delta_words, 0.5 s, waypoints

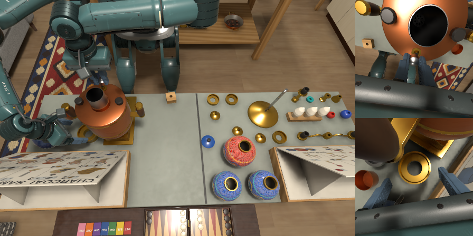R -371 677 266, 30 90 31, 73 -1 -69, 94. L -229 487 366, 1 100 -1, -100 1 -3, 19. Base. Camera 770, 2 90 44, 100 -2 0

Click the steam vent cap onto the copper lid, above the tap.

R right 0 L left 5 down 25 near 5 tipaway 0 close 18 B500500500
